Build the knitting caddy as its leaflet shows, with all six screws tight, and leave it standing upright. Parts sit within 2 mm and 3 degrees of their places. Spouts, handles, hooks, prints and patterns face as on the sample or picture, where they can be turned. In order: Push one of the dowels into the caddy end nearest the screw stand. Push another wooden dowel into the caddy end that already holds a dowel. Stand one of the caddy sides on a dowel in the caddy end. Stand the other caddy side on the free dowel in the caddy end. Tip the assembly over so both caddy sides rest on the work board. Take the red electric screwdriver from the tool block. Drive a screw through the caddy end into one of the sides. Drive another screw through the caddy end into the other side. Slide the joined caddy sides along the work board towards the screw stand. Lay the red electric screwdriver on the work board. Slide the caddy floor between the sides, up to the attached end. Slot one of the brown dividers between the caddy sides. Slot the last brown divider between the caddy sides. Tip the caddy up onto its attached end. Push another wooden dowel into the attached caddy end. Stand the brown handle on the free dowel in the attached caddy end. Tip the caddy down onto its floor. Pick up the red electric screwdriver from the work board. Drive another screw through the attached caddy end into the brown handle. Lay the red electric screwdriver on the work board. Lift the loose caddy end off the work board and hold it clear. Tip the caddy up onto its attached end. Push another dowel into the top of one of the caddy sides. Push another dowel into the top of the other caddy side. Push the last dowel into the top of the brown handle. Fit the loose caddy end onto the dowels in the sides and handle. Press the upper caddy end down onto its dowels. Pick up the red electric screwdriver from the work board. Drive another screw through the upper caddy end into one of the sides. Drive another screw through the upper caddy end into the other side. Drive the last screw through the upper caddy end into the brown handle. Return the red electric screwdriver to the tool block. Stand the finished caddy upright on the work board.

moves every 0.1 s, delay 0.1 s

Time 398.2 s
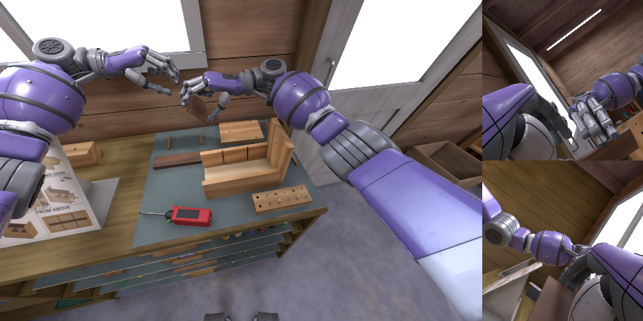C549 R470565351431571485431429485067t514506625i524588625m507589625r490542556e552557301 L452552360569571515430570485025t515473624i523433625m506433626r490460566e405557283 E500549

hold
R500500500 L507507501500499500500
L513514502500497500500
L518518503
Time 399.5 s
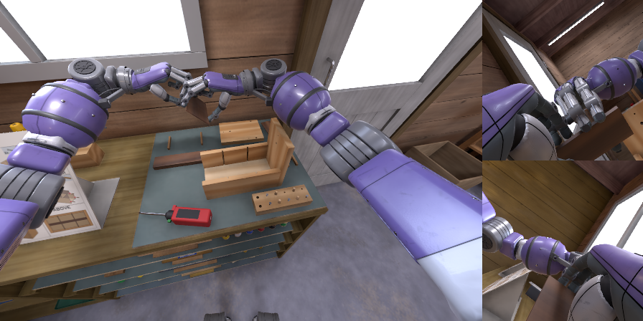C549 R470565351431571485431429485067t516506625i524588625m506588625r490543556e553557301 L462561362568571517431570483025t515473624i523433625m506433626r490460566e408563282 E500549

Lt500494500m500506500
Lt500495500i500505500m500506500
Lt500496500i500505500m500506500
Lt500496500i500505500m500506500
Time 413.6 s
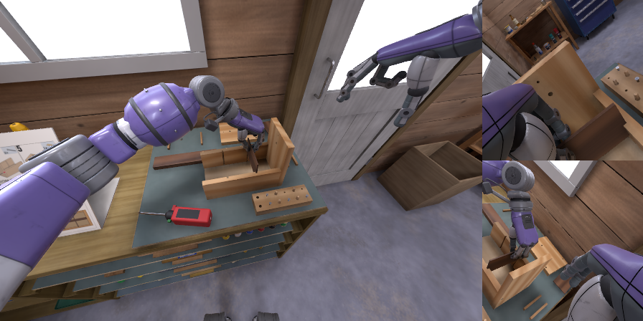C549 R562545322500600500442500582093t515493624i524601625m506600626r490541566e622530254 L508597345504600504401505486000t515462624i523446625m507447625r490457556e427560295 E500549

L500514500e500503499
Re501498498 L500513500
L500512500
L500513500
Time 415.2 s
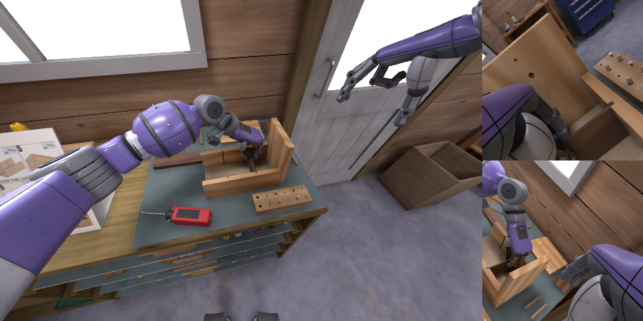C549 R562545322500600500442500582093t515493624i524601625m506600626r490541566e622529254 L508607345504600504401505486004t515464624i524444625m507445625r490457556e427564293 E500549

Lt500508500i500491500m500490500r500502504
Lt500508500i500491500m500489500r500503506
Lr500502507
Lr500501506
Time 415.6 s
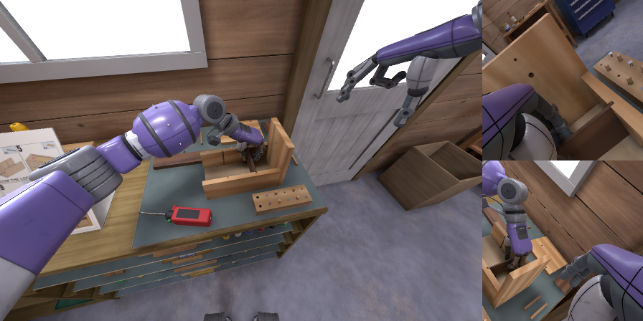C549 R562545322500600500442500582093t515493624i524601625m506600626r490541566e622529254 L508607345504600504401505486022t515472625i524435625m507434625r490460561e427564293 E500549

Lr500500504
Lr500500503
hold
hold
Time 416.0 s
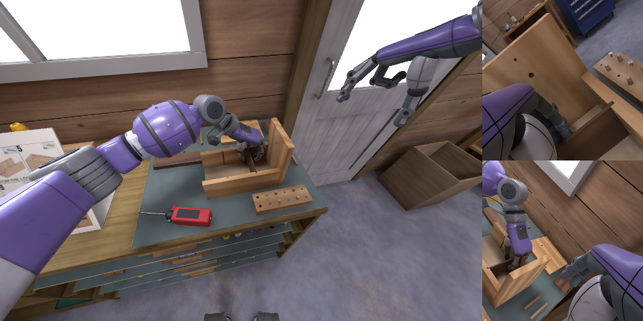C549 R562545322500600500442500582093t515493624i524601625m506600626r490541566e622529254 L508607345504600504401505486024t515473624i524434625m507433626r490460566e427564293 E500549

L500497500
L500492500
L500487500
L500485500
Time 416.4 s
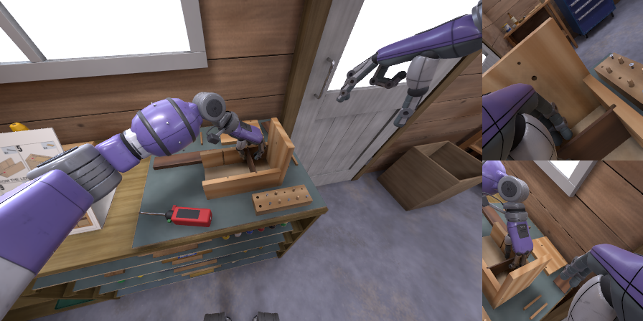C549 R562545322500600500442500582093t515493624i524601625m506600626r490541566e622529254 L508604345504600504401505486024t515473624i524434625m507433626r490460566e427563294 E500549

L500488500
L500494500
hold
hold
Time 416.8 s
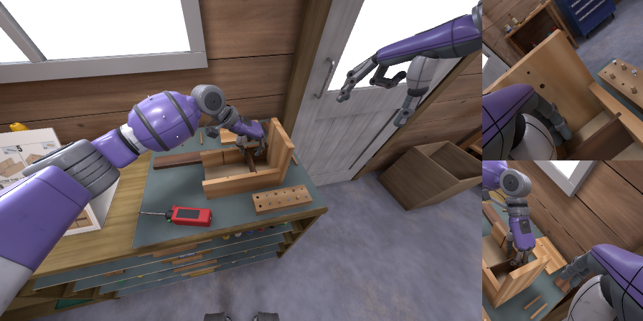C549 R562545322500600500442500582093t515493624i524601625m506600626r490541566e622529254 L508600345504600504401505486024t515473624i524434625m507433626r490460566e427562294 E500549

hold
L500493500
L498485499500499500500
L491476497500497500500
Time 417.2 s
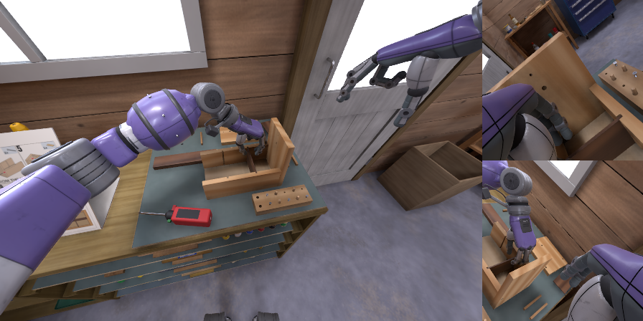C549 R562545322500600500442500582093t515493624i524601625m506600626r490541566e622529253 L508597345504600504401505485024t515473624i524434625m507433626r490460566e426560294 E500549

L483470495500494500500
L472468491499491501500
L464469488499488501500e464483488
L461471487499487500500
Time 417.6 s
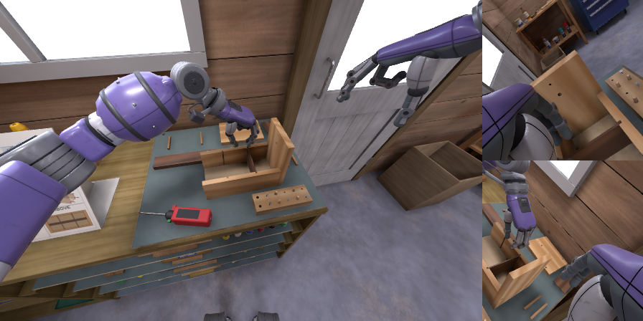C549 R562545322500600500442500582093t515493624i524601625m506600626r490541566e622529253 L497584341503600504404504473024t515473624i524434625m507433626r490460566e415554291 E500549

L459470486499486500500
L458471486498485500500
L457471486498485501500
L458472486498486501500
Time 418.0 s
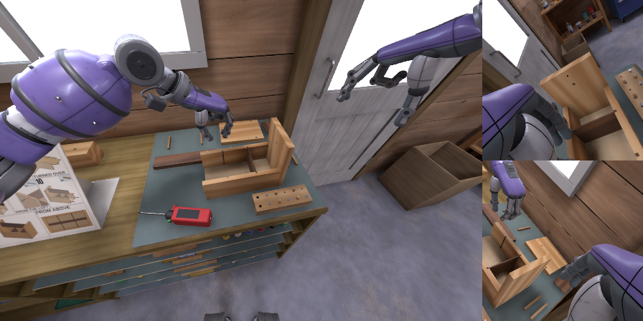C549 R562545322500600500442500582093t515493624i524601625m506600626r490541566e622529254 L479571335502600503412503453024t515473624i524434625m507433626r490460566e400548282 E500549

L459472486499486501500
L459472486499486501500
L459471486498486500500
L458471486498486500500e478480471
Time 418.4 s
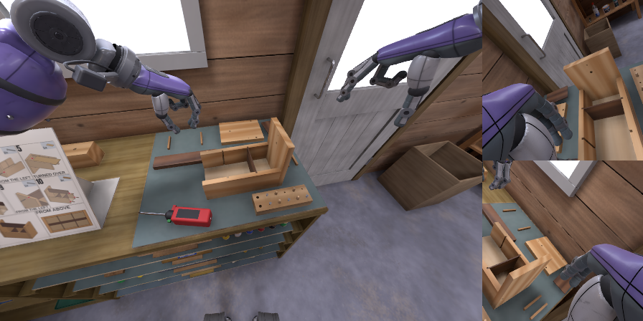C549 R562545322500600500442500582093t515493624i524601625m506600626r490541566e622529254 L461559329501600502424502435024t515473624i524434625m507433626r490460566e389541271 E500549

L458472486499486501500
L461474487499487501500
L465476489499488501500
L474481492499491500500
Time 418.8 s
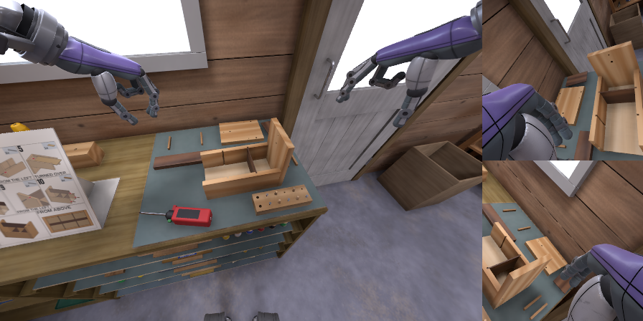C549 R562545322500600500442500582093t515493624i524601625m506600626r490541566e622529254 L445548323500600501438501421024t515473624i524434625m507433626r490460566e381535259 E500549

L483488494499494500500
L491495497499497500500
hold
hold
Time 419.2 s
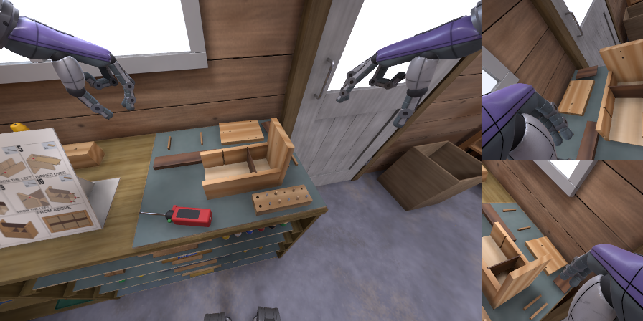C549 R562545322500600500442500582093t515493624i524601625m506600626r490541566e622529254 L440545321500600500443500418024t515473624i524434625m507433626r490460566e380534256 E500549

hold
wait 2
B501496505
B502489514
B504482524
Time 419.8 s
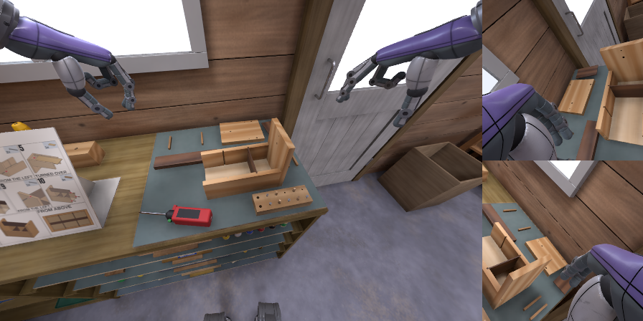C549 R562545322500600500442500582093t515493624i524601625m506600626r490541566e623529254 L440545321501600500443500418024t515473624i524434625m507433626r490460566e381534256 E500549

B506475533
B508470539
B509468542
B509468543
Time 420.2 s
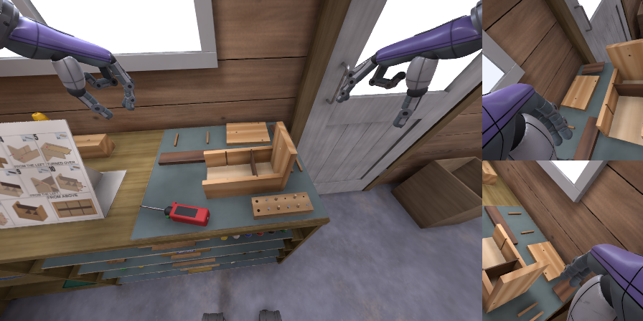C549 R562545322500600500442500582093t515493624i524601625m506600626r490541566e622529254 L440545321500600500443500418024t515473624i524434625m507433626r490460566e380534256 E500549

B508468543
B507472538
B506477531
B504483523
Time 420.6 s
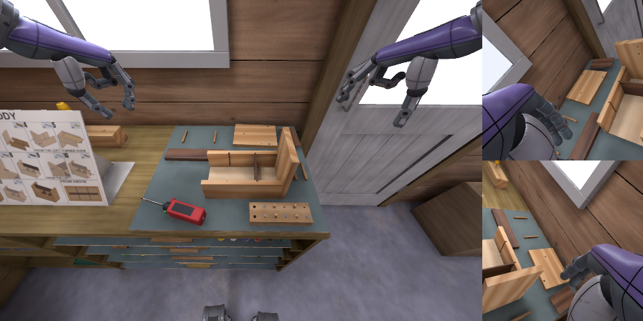C549 R562545322500600500442500582093t515493624i524601625m506600626r490541566e622529254 L440545321500600500443500418024t515473624i524434625m507433626r490460566e380534256 E500549

B502490513
B501495506
B500494507
B499488515
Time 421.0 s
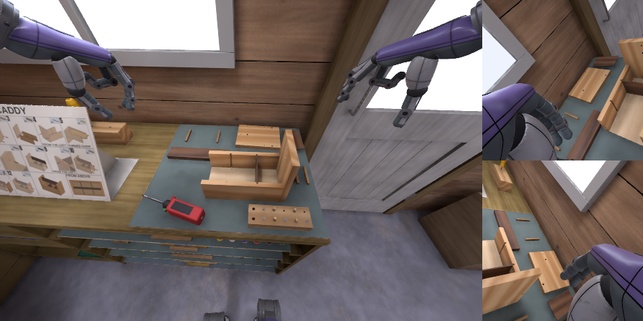C549 R562545322500600500442500582093t515493624i524601625m506600626r490541566e623529254 L440545321500600500443500418024t515473624i524434625m507433626r490460566e381534256 E500549

B499481526
B499474534
B500469539
B500467541
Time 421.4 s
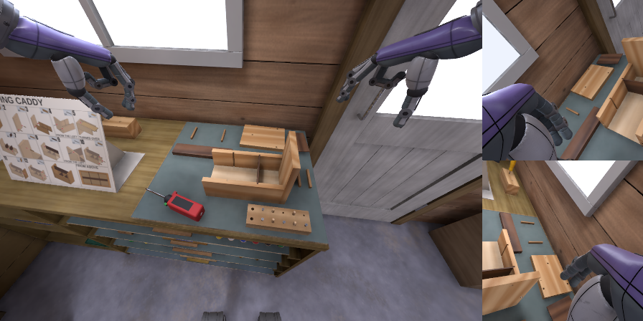C549 R562545322500600500442500582093t515493624i524601625m506600626r490541566e623529254 L440545321500600500443500418024t515473624i524434625m507433626r490460566e380534256 E500549

B500467542
B499469540
B499472536
B499477530
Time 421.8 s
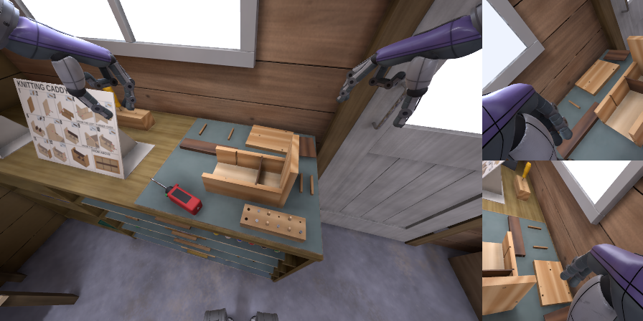C549 R562545322500600500442500582093t515493624i524601625m506600626r490541566e622529254 L440545321500600500443500418024t515473624i524434625m507433626r490460566e380534256 E500549

B500483522
B500491512
hold
hold
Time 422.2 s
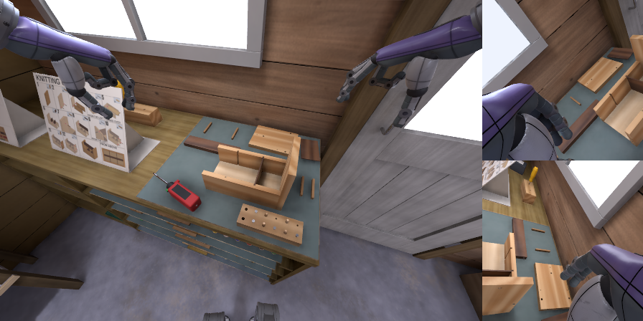C549 R562545322500600500442500582093t515493624i524601625m506600626r490541566e622529253 L440545321500600500443500418024t515473624i524434625m507433626r490460566e380534256 E500549

hold
hold
hold
hold
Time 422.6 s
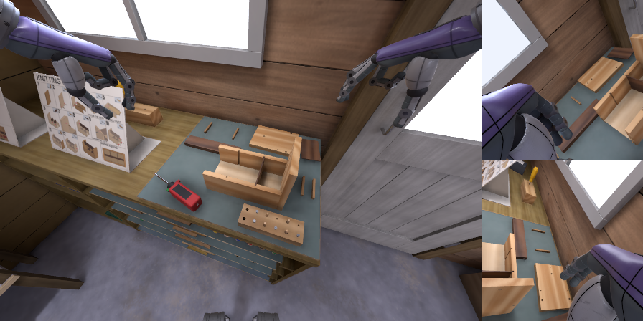C549 R562545322500600500442500582093t515493624i524601625m506600626r490541566e622529253 L440545321500600500443500418024t515473624i524434625m507433626r490460566e380534256 E500549

hold
R501506504500498500500t500504500i500497500m500498499
R502513509500495500500t500504501i500498501m500499500
R503523516500492500500t500509502i500496501m500497500r500500499
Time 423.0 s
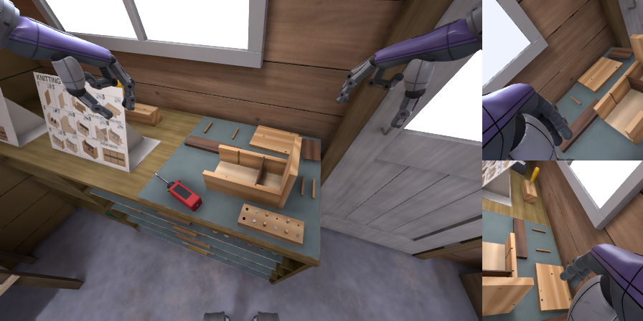C549 R563548324500600500440500580088t515496624i524599625m506599625r490541566e622530254 L440545321500600500443500418024t515473624i524434625m507433626r490460566e380534256 E500549

R504531522500489500500t500502500i500499500m500499500r500500501
R505538526500487500500t500505500i500498500m500497500r501500500
R506541528500485500500t500507500i499497500m500496500r500500497
R506542529501485500500t500498500i500501500m500499500r500499500
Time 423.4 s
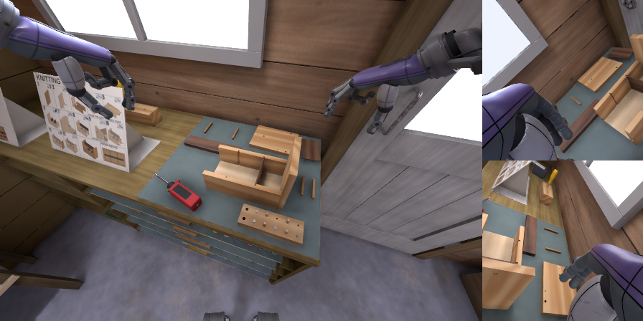C549 R565563334500600499426500567079t515502625i524596626m506596625r490541565e620535259 L440545321500600500443500418024t515473624i524434625m507433626r490460566e380534256 E500549

R506542529501485500500i500500499r500500501
R506541529500485499500t500494499r500500502
R506542529500485499500e483514525
R506542529501485500500
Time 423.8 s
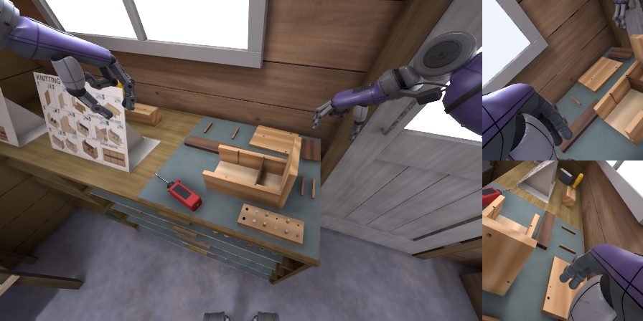C549 R567581347500600499413500548083t515498624i524596625m506596625r490540566e614542269 L440545321500600500443500418024t515473624i524434625m507433626r490460566e380534256 E500549

R506542529501485500500
R506542529501486499500
R506542528501486499500
R505541521501489499500
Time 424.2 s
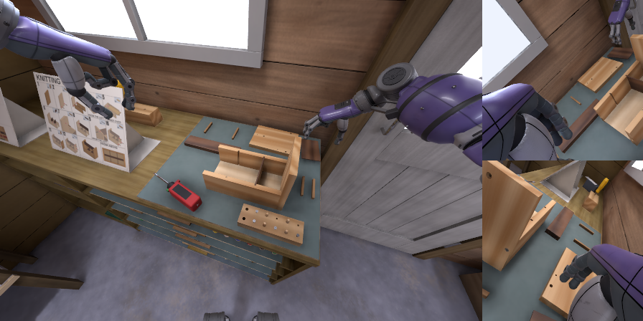C549 R570599359499600500404499528084t515497624i524596625m506596625r490540566e600550283 L440545321500600500443500418024t515473624i524434625m507433626r490460566e380534256 E500549

R503538514500493499500
R502530508500496499500
R501520503
R501510501
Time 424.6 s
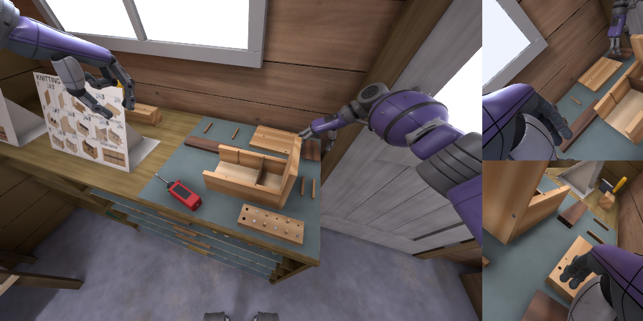C549 R570612363500600499402500521084t515497624i524596625m506596625r490540566e590554290 L440545321500600500443500418024t515473624i524434625m507433626r490460566e380534256 E500549

hold
hold
hold
hold
R500503500
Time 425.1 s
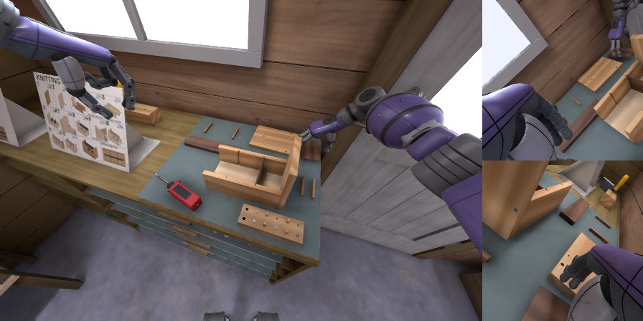C549 R570613363500600500402500521084t515497624i524596625m506596625r490540566e590554290 L440545321500600500443500418024t515473624i524434625m507433626r490460566e380534256 E500549

R500508500
R500513500
R500515500
R500514500
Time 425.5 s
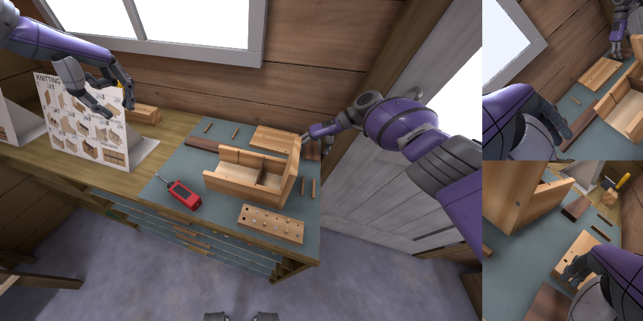C549 R570618363500600500402500521084t515497624i524596625m506596625r490540566e587556291 L440545321500600500443500418024t515473624i524434625m507433626r490460566e380534256 E500549

R500510500
R500505500
hold
hold
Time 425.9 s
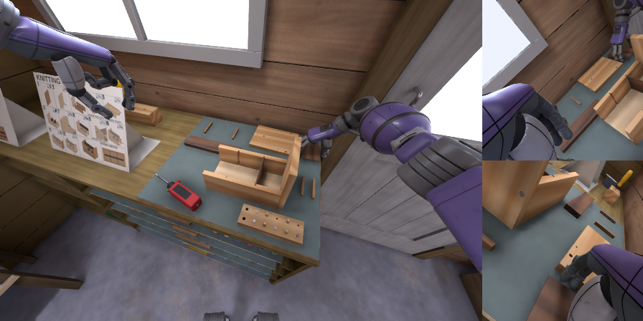C549 R570621363500600500402500521084t515497624i524596625m506596625r490540566e586557291 L440545321500600500443500418024t515473624i524434625m507433626r490460566e380534256 E500549

hold
Rt500506500i500493500m500495500
hold
Rt500506500i500493500m500495500
Rt500505500i500493500m501495500
Rt500505500i500494500m501495500
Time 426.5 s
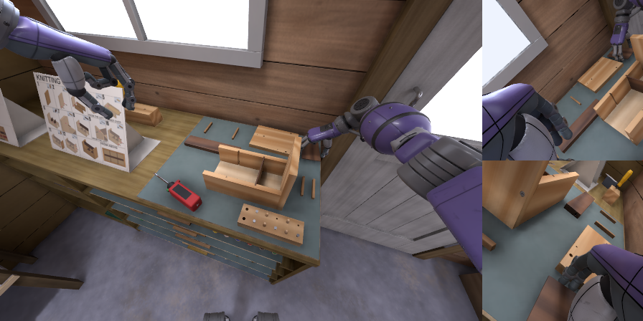C549 R570621363500600500402500521071t515503624i524589625m506591625r490540566e586557291 L440545321500600500443500418024t515473624i524434625m507433626r490460566e380534256 E500549

Rt500501500i500499500m500495500
Rt500502500i500498500m500499500
Rt500507501i500496501m500499500r500500499
Rt500512500i499494500m500497499r500500497
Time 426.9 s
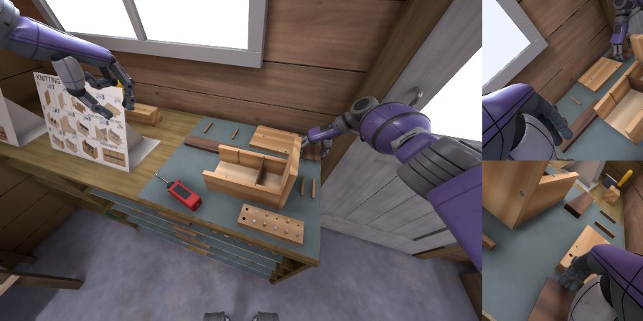C549 R570621363500600500402500521069t515503624i524587625m506588625r490540566e586557291 L440545321500600500443500418024t515473624i524434625m507433626r490460566e380534256 E500549

Rt501514500i499493500m500495499
Rr500500497
Rr500500497
hold
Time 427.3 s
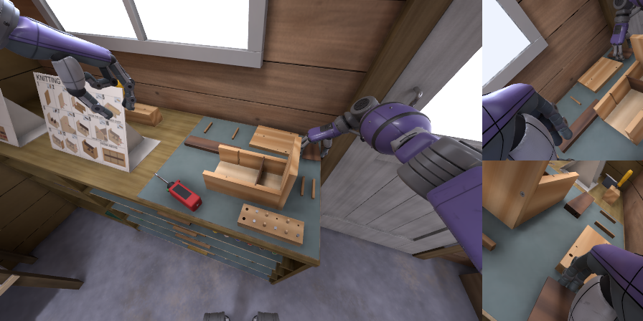C549 R570621363500600500402500521067t515505624i524587625m506588625r490540562e586557291 L440545321500600500443500418024t515473624i524434625m507433626r490460566e380534256 E500549

Rr500500497
hold
Rr500501497
hold
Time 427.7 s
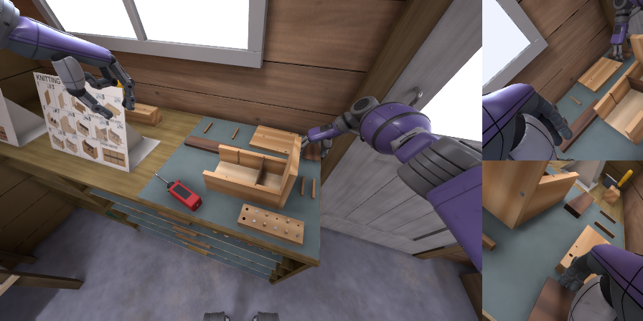C549 R570621363500600500402500521067t515505624i524587625m506588625r490541559e586557291 L440545321500600500443500418024t515473624i524434625m507433626r490460566e380534256 E500549

hold
Rt500512500r500501498
R500499500 L502500501500501500500t500501500i500499500
R500496500 L507499502500504499500
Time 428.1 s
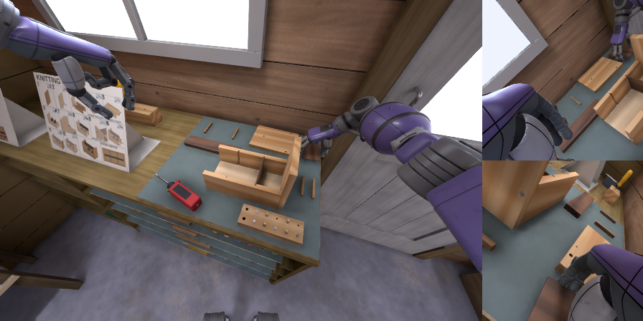C549 R570621363500600500402500521067t515505624i524587625m506588625r490542556e586557291 L440545321500600500442500418024t515473624i524434625m507433626r490460566e380534256 E500549

R500491500 L514498505501508497500
R499486500 L521497508502512495500i500499500
R497479500501500503500e511491496 L527497509502515494500
R493471501502500506500e514490495 L530497510502517494500
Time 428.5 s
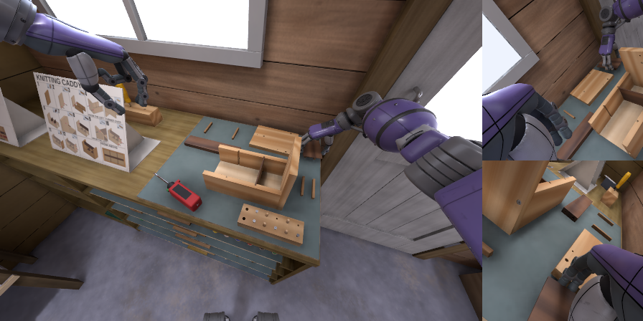C549 R570615363499600500402499521067t515505624i524587625m506588625r490542556e589555290 L449544324507600501430506429026t515474624i524433625m507433626r490460566e383535262 E500549

R489463501502501508500 L531497511502518494500
R485456501503501511500 L530497511502518494500
R483451501503501513500 L530496511503517494500
R481449501504501514500 L531497511503517494500
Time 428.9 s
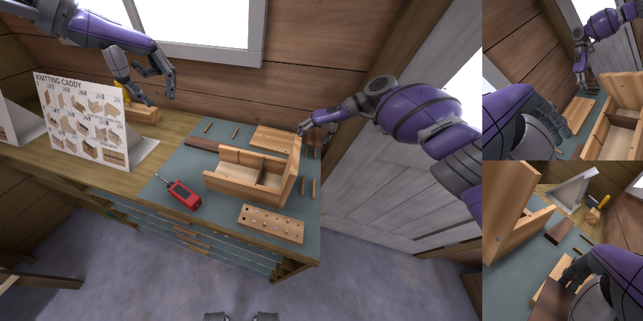C549 R563596364484599505404483522067t515505624i524587625m506588625r490542556e595551287 L462542329516599502414514450026t515474624i524433625m507433626r490460566e390538273 E500549

R481450502504501514500 L531497511502517493500
R482451502503501514500e506490498 L531496511502517493500
R481450501503501514500 L531497511502518494500
R481451501504501513500 L530497511502518494500
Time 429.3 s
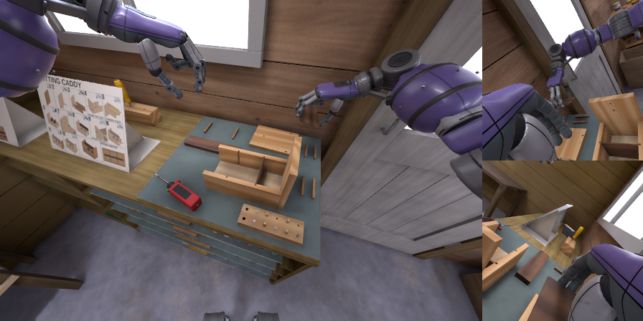C549 R554574364464593510410463523067t515505624i524587625m506588625r490542556e598547285 L476541334525597499406524475026t515474624i524433625m507433626r490460566e401541285 E500549

R480455499504501514500 L530497511502517494500e529500522
R478461494504501514500 L530496512503517494500
R474472486504501515500 L530497512503517494500
R469483476504501516500 L532497511502517494500
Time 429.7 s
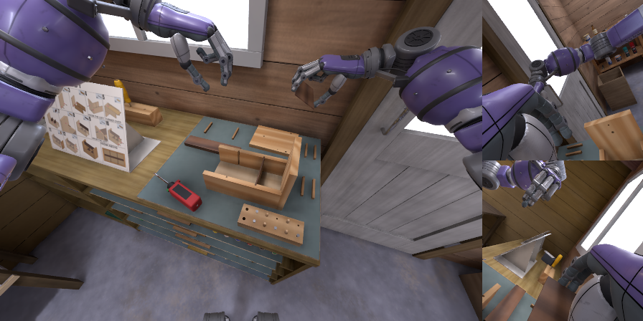C549 R544557362447583516420444521067t515505624i524587625m506588625r490542556e601549283 L489539339533594495406533501026t515474624i524433625m507433626r490460566e415541294 E500549

R466493468504501517500e519523472 L531497511502517494500
R464499463505501517500e517525469 L529496510502516494500
R463503461505501518500e512528470 L524498509502513495500
R462503461505501518500 L517498507502510497500
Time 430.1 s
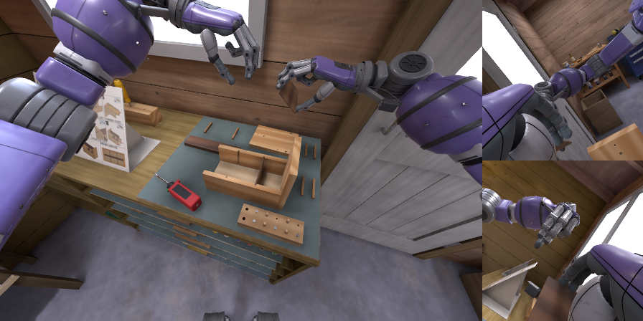C549 R528555347428566523436425518067t515505624i524587625m506588625r490542556e608559270 L502538343539591488412541523026t515474624i524433625m507433626r490460566e432538301 E500549

R463504463504501517500 L509500504501505498500
R464503464504501516500e491538479 L503499501501502499500
R470502470504500513500e488536483
R479501479503500509500
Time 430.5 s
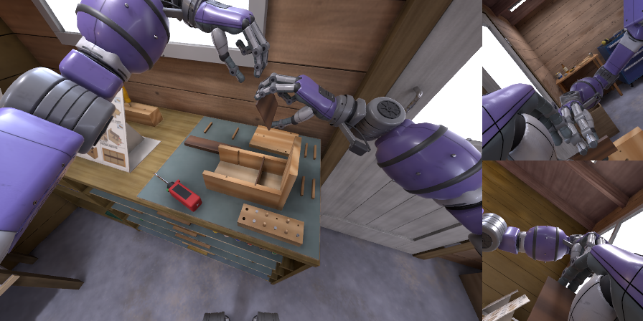C549 R513555332416547527455412514067t515505624i524587625m506588625r490542556e606573261 L504538344540591487414542528026t515474624i524433625m507433626r490460566e436537302 E500549

R488501489501500505500
hold
R499500499500500501500
hold
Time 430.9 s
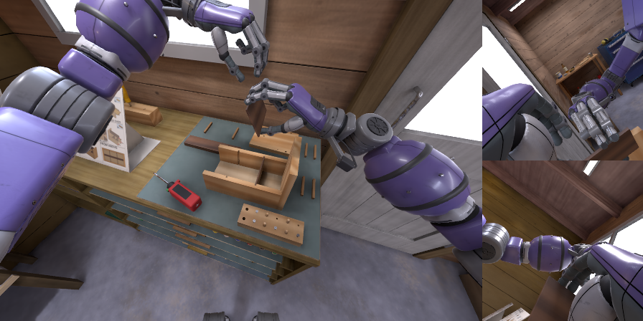C549 R510555329414543528460409514067t515505624i524587625m507588625r490542556e605577259 L504538344540591488414542528026t515474624i524433625m507433626r490460566e436537302 E500549

hold
L502505500499498500500
L503511499498496500500
L504518499498495500500
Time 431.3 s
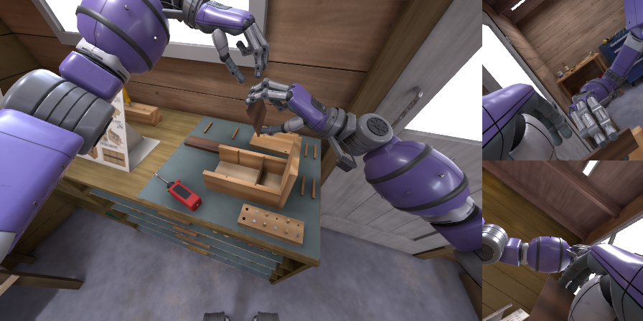C549 R510555329414542528460409514067t515505624i524587625m507588625r490542556e605577259 L505540344541591487413542525026t515474624i524433625m507433626r490460566e435539302 E500549

L506521499498495499500
L507521498
L508518498
L507514498
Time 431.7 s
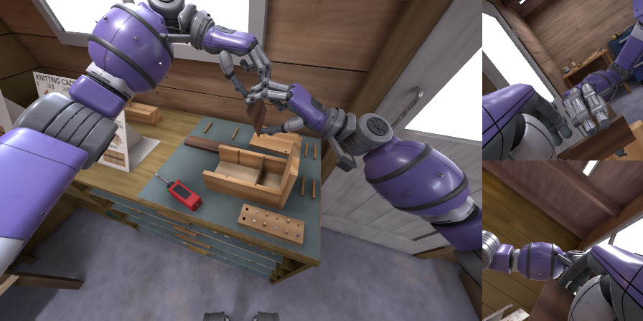C549 R510555329414542528460409514067t515505624i524587625m507588625r490542556e605577259 L508548343542590488412544521026t515474624i524433625m507433626r490460566e433546301 E500549

L505509498e498503499
hold
L500501500
hold
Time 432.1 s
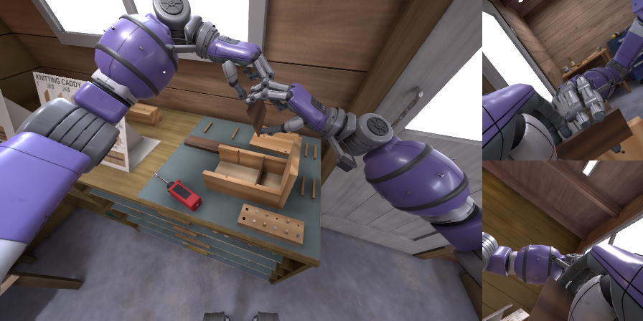C549 R510555329414542528460409514067t515505624i524587625m507588625r490542556e605577259 L509550343542590488412544521026t515474624i524433625m507433626r490460566e433547300 E500549

Rt502512500i500493500m499495500r500501500
Lt500497500i500503500m500503500
Lt500494500i500505500m500506500
Li500505500
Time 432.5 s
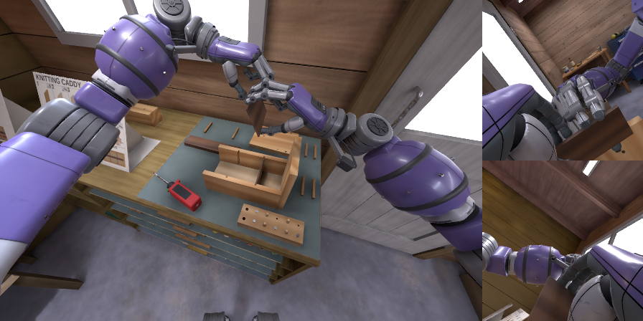C549 R510555329414542528460409514067t516505624i524587625m506587625r490543556e605577259 L509551343542590488412544521021t515471625i524435625m507436626r490460566e433547300 E500549

Lt500495500i500505500m500506500
Lt500495500i500505500m500506500
Rt499512500 Lt500495500i500505500m500506500
Lt500495500i500506500m500506500
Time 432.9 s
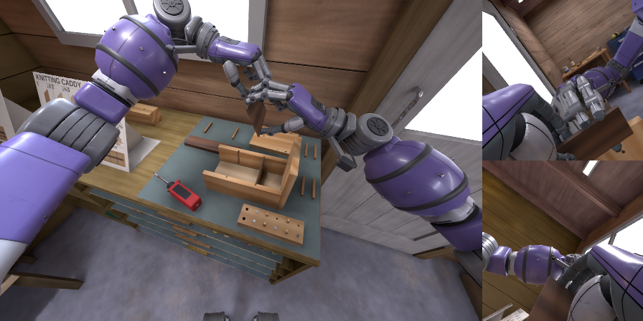C549 R510555329414542528460409514067t516505624i524587625m506587625r490543556e605577259 L509551343542590488412544521008t515465625i524441626m507443626r490460566e433547300 E500549

Lt500495500i500506500m500506500
Lt500495500i500506500
Lt500498499i500502499m499502499
Lt500494498i499502499m499503498r500500499
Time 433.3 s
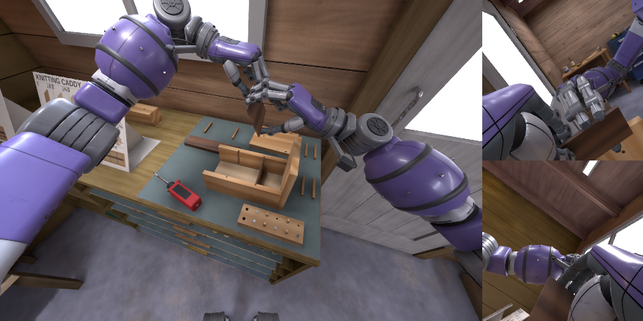C549 R510555329414542528460409514067t515505624i524587625m506587625r490543556e605577259 L509550343542590488412544521001t515463625i524446626m507447627r490460566e433547300 E500549

Lt501490496i499503498m499505497r500500497
hold
Lt501490497i499504499r500500497
Lm500506497r500500497
